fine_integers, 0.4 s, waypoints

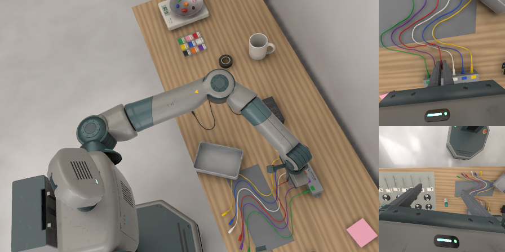R 497 -296 295, 0 0 -100, 0 100 0, 128. L 698 48 38, 2 0 -100, -17 99 0, 7. Camera 410 -358 1512, -3 44 -90, 98 -18 -12
49682,-29563,29498,-8,-31399,-11,12800,69816,4779,3791,-2588,31067,29,747

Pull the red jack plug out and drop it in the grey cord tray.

49757,-29481,29486,-10,-31399,13,12800,65158,1599,12791,-2528,30189,117,0
